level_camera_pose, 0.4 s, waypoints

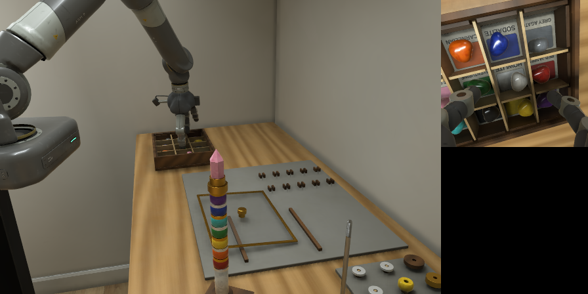R -148 423 1285, 0 99 14, 6 -14 99, 99, tips 0 -63 176, 30 123 159, 0 60 178, -30 125 156. Base. Camera 486, -1 35 94, 100 3 0
R463606571500599514506486599099t500500500i500500500m500500500r500500500 B500500500

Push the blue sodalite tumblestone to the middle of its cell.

R461599572500599514502486599100i500502498r500501500
